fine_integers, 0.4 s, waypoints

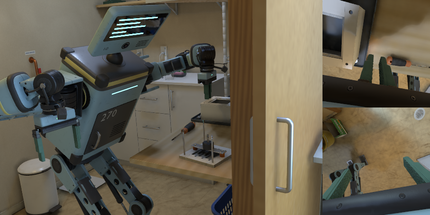R 295 -467 172, 0 0 -100, -19 -98 0, 110. L 374 371 149, -1 0 -100, 1 -100 0, 13. Base. Camera 1111 -1092 542, -55 79 -26, 83 55 -7
29476,-46736,17164,-31258,2950,-57,11000,37426,37125,14946,31386,139,-81,1347,0,0,0

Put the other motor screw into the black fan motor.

29469,-46776,17256,-31158,3092,3,11000,37443,37128,14946,31387,146,-87,1347,-1034,169,1136
